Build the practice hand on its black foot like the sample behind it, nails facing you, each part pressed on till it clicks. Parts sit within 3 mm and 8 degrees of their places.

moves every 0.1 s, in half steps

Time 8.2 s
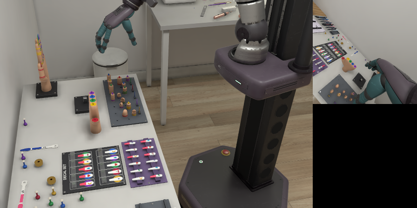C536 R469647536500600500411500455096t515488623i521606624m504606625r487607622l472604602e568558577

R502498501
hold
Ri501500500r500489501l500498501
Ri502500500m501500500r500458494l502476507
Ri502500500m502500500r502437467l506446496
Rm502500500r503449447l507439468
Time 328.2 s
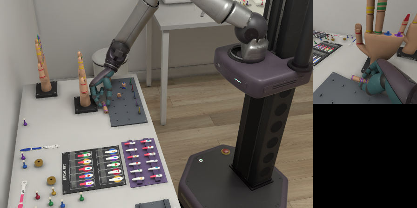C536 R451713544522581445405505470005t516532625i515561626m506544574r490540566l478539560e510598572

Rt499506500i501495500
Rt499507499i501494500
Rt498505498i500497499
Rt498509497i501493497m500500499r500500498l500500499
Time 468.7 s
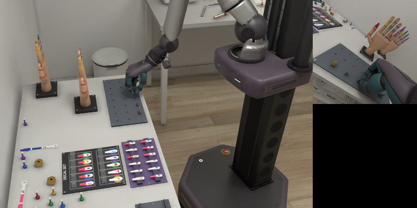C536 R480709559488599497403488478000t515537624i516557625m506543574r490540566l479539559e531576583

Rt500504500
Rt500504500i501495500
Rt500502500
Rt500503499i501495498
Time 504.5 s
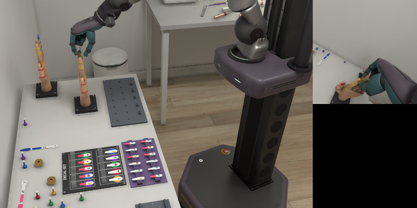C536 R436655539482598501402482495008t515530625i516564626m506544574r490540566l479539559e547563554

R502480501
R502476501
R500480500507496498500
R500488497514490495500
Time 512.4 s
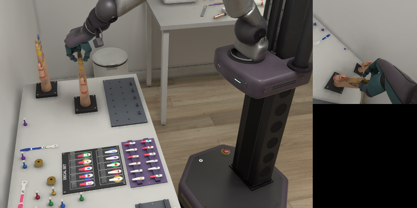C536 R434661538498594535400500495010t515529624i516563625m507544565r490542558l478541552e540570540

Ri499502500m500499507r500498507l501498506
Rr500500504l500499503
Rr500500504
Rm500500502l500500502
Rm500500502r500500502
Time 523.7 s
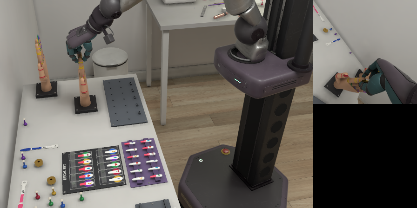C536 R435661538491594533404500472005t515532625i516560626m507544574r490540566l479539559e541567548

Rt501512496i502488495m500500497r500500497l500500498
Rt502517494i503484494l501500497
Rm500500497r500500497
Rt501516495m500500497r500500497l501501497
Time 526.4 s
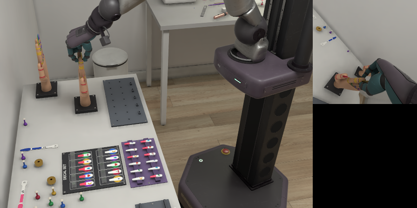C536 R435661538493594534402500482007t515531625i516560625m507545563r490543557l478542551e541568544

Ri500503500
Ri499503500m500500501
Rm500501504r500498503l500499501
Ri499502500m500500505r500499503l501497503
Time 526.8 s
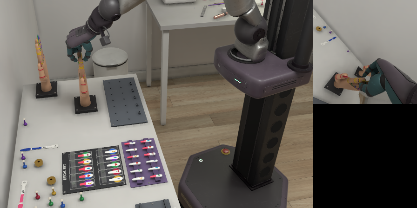C536 R435661538493594534402500482010t515529624i515564625m507545565r490542558l478541552e541568544

Rm500499508r500498506l501497504
Rl501499505
Rm499500503r500500504
Rm499500502r500500502l500501503
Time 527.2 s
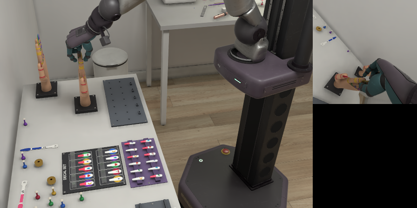C536 R435661538493594534402500482010t515529624i515565625m506544572r490541564l479539557e541568544

Rm500500502r500500502l500500502
Rm500500502
Rm500500502r500499502
R500494503
R500488503
R502480501
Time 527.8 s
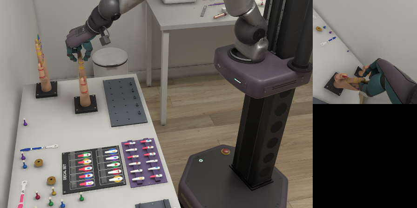C536 R435660538493594534402500482010t515529624i515565625m506544574r490540566l478539559e541568544

R502472501
R502468501
R502466501
R502472501
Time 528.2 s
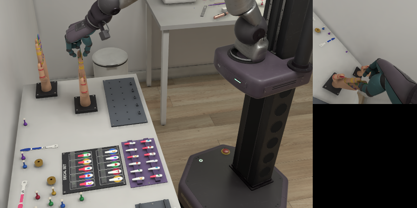C536 R435655538493594534402500482010t515529624i515565625m506544574r490540566l478539559e543567545

R502480501
R502490501
hold
hold
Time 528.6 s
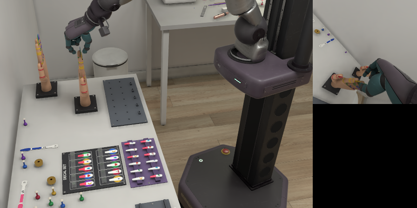C536 R435653538493594534402500482010t515529624i515565625m506544574r490540566l478539559e543566546

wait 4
R502492501t500488500i500512500
R502486501t500485500i500515500
R502476501
R502470501i500505500
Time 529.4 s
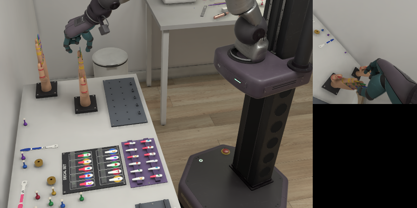C536 R435651538493594534402500482030t515516624i515578625m506544575r490540566l478539559e544566546

R503466502
R505466504
R520474507500502500500
R539484511500504500500
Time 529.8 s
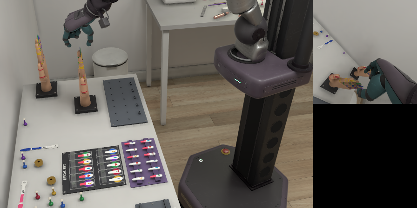C536 R436646538493594534402500482032t515514624i515579626m506544575r490540566l478539559e546564547

R563490516500508500500
R581490522500510500500
R593490526500512500500
R599490528500512500500
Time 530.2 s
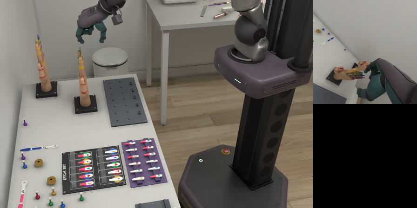C536 R448644541495594534401499487032t515514624i515579626m506544575r490540566l478539559e557559549

R594490527498512499500
R584490525500512497500
R566492519
R549496514501506498500
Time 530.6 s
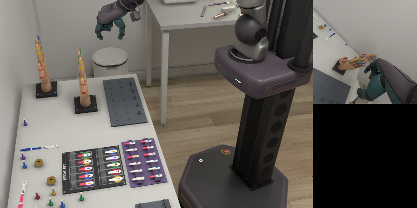C536 R463643545498594534400500494032t515514624i515579626m506544575r490540566l478539559e569556553

R528498509
hold
hold
R502498501
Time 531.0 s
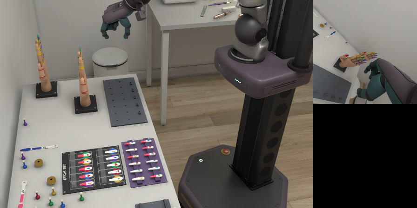C536 R466643546498594534400500495032t515514624i515579626m506544575r490540566l478539559e572555554

hold
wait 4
R493500500496500502500t500513500i500488500
R481502499493498502500
R466504495488494503500t500512500i500487500
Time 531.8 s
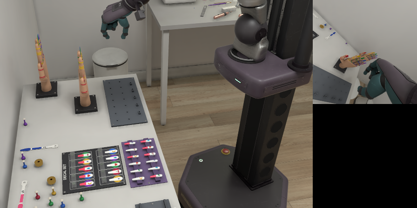C536 R465643546498594533400499495019t515523624i515571626m506544574r490540566l478539559e571555554

R452504492482490504500t500510500
R435506487475488507500t500503500i500494500
R422508485470486507500t500503500i500496500
R415510484467484508500i500496499
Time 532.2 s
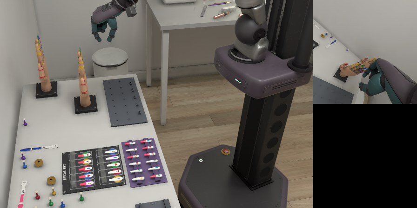C536 R454644543493598520401496489008t515530624i515562626m506544574r490540566l478539559e564557553

R413510486468482506500t500506498i501492498m500500498r500501498l500500499
R422512487472484507500t500502499i500497499m500500499r500501500l500500501e426524550
R436516490475486507500t501505499i501495499m500500498r500500498l501500499e435524551
R456520492482492504500t500504499m500500497r500500497l501500497e450520540
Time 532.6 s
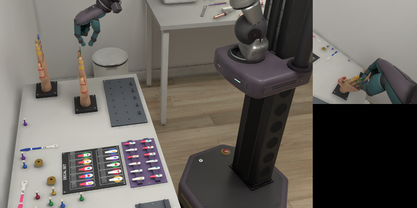C536 R440647540489599503402490480001t515534623i516557624m506544573r490541565l479539559e551561560

R475522497i500497499l501500497
R490516497496498502500t499497501i499506501m500500502r500500502l500500502
Rm500500502r500500502l500500502
Rm500500502
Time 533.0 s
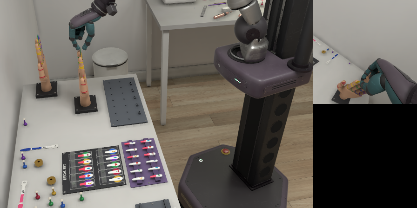C536 R437650539488599498403488479002t515534624i516559625m506544573r491540565l479539559e547563563

Rm500500501r500500501l500500501
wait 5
R500506503498500499500
R500512503
R500522503
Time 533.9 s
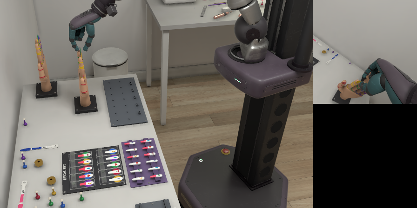C536 R437651539488599497403488479004t515533624i516561625m506544574r491540566l479539559e546563564

R500524503
R502522501
R502518501
hold
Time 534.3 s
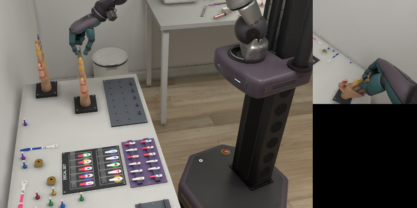C536 R436655539488599497403488479004t515533624i516561625m506544574r491540566l479539559e544564564

hold
R502500501
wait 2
Rt500505500i500497500
hold
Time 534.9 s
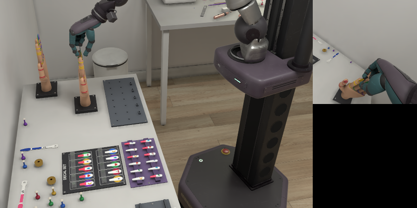C536 R436656539488599497403488479003t515534624i516560625m506544574r491540566l479539559e544564564

Ri500496500
Rt500504500i500496500
Rt500504500i500496500
Ri500496500
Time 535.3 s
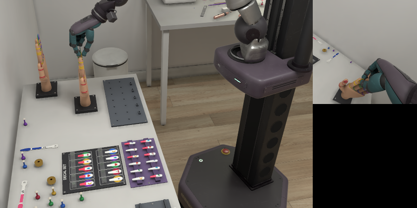C536 R436656539488599497403488479000t515539624i516556625m506544574r491540566l479539559e544564564

Rt500504500i500496500
Rt500502499i500499499
Rt501506498i501495498m500500499r499500499l500500499
Rt501507497i501493497m500500497r500500497l500500497
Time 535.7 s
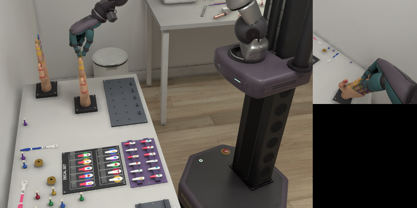C536 R436656539488599497403488479000t515541624i516555625m506544574r490540566l479539559e544564564

Rl501500497
Rm500500497r500500497
Rm500500497r500500497l501501498
Rm500500497l500500498
Rm500500497r500500497l500500498
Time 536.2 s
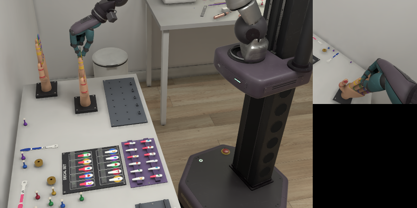C536 R436656539488599497403488479000t515541624i516554625m506544568r490540561l479539555e544564564

Rm500500497l500500498
hold
R502498501m500500497r500501498l500501499
R500498503
hold
Rr499501499l500501499
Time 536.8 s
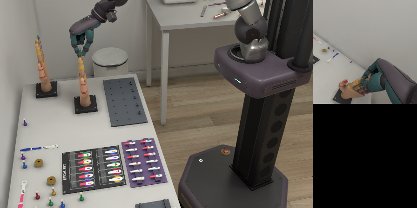C536 R436656539488599497403488479000t515541624i516554625m506544564r491541558l479540553e544564564

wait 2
Rt500503499i500497499
Rt500501500i500499500r501500500l500499501
Rt500498500i500502500
Rt500496500i499504500
Rt500495500i499505500
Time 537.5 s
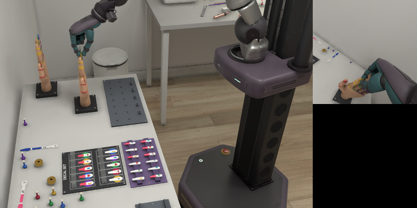C536 R436656539488599497403488479000t515538624i516557625m506544564r491542557l478540553e544564564

Rm500500501r500499501
Rt500497500m500500502r499499502l501499502
Rt501498500i500502500m500497504r499499506l501499504
Rm500499506l500500503
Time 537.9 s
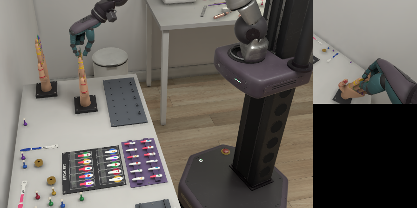C536 R436656539488599497403488479002t515534624i516560625m507543568r490540561l479539556e544564564

Rt500498500m500501505r500500504l500500503
Rm500501504r500500502
Rr500500502l501499502
Rm500500502r500500502l500500502
Rm500500502
Rl500500501
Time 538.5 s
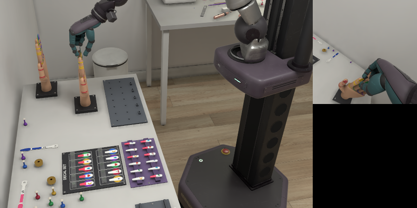C536 R436656539488599497403488479004t515533624i516561625m507543574r490540566l478539560e544564564

hold
Rt500493500i499506500
R502492501t500482500i499518500
R502486501t500483500
R502476501i500512500
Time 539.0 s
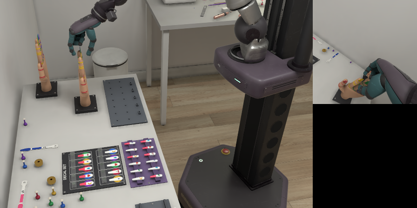C536 R436655539488599497403488479025t515519624i515575626m507543574r490540566l478539560e544564564

R502470501
R502466501
R504466501
R515472503504502501500
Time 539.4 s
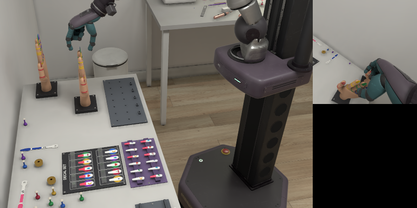C536 R436650539488599497403488479032t515515624i515579626m507543574r490540566l478539560e547563564

R530482507508504499500
R548488508514508498500
R560486510520512497500
R571486512524514495500
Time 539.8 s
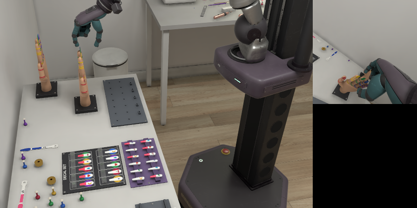C536 R443647541489599505402490482032t515514624i515579626m507543574r490540566l478539560e554560559

R577484514526514495500
R580484517529514494500
R577486517529514494500
R570486517526514495500
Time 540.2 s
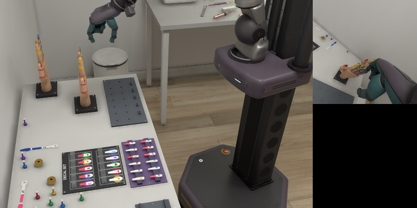C536 R456644544493597522401496489032t515514624i515579626m507543574r490540566l478539560e565556553

R561488515522512494500
R546490512516508495500
R534492508512506497500
R521496505
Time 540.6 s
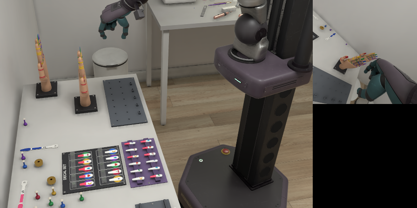C536 R465643546498595533400499495032t515514624i515579626m507543574r490540566l478539560e571555553

hold
hold
hold
hold
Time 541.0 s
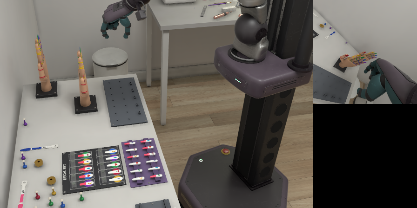C536 R466642546498594534400500496032t515514624i515579626m507543574r490540566l478539560e572555554

hold
hold
hold
hold
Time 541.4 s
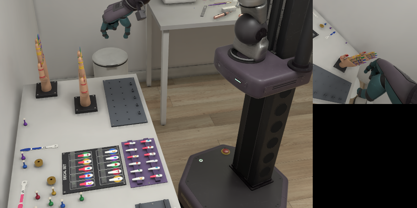C536 R466642546498594534400500495032t515514624i515579626m507543574r490540566l478539560e572555554

hold
hold
hold
hold
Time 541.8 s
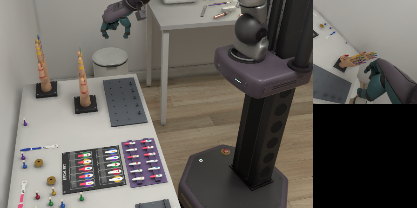C536 R466642546498594534400500495032t515514624i515579626m507543574r490540566l478539560e572555554

done
